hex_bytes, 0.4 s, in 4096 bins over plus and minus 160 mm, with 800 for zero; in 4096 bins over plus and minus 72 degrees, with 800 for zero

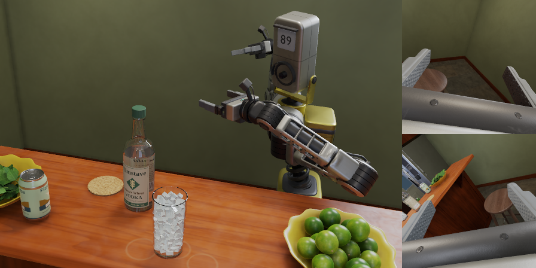R 198 471 1786, -91 10 -41, -35 36 87, 110. L 78 470 1211, -67 7 74, 74 -5 67, 110. Camera 1816, 3 44 90, 100 -6 0

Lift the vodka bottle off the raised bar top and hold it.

8008008008008008000008567F278483A7D17F0000
